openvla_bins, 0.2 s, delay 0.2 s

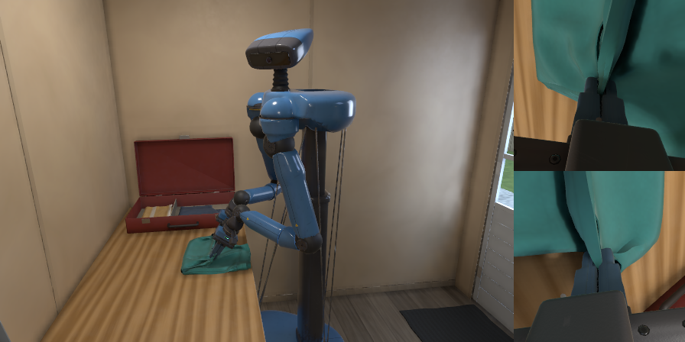R -194 311 1613, -55 82 17, -83 -52 -19, 6. L -185 361 1440, -55 82 16, 83 52 19, 6. Base. Camera 785, -2 -96 -27

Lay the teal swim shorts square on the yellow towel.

142 127 129 128 129 123 13 142 127 129 128 131 124 15 128 128 128
